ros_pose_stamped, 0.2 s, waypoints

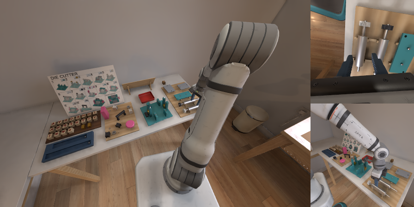R 444 -248 103, 0 1 -100, 92 39 0, 44. Base. Camera 0 135 657, 65 -13 -75, -19 -98 0
pose: {position: {x: 0.4445, y: -0.2479, z: 0.1031}, orientation: {x: -0.552, y: -0.834, z: -0.003, w: 0.000}}
gripper: {position: 0.0444}
base: {forward: 0.0000, left: 0.0000, turn_left: 0.000}

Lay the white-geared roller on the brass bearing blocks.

pose: {position: {x: 0.4419, y: -0.2590, z: 0.0799}, orientation: {x: -0.639, y: -0.769, z: -0.003, w: 0.000}}
base: {forward: -0.0003, left: 0.0000, turn_left: 0.000}
